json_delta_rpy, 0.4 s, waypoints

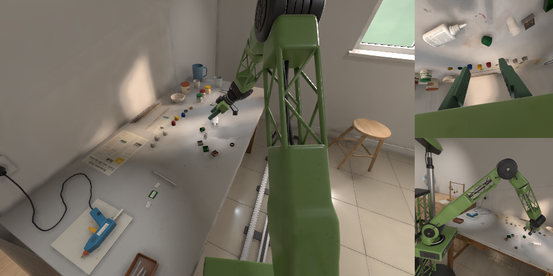R 873 256 879, 10 63 -77, -99 15 0, 60. Base. Head 5 42. Camera 23 202 1462, 74 7 -67, 9 -100 0

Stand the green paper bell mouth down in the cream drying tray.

{"arm": {"position": {"x": 23.1, "y": -0.6, "z": 1.4}, "rotation": {"roll": -0.6, "pitch": -0.2, "yaw": 25.9}}, "head": {"pan": 0.1, "tilt": 0.0}}
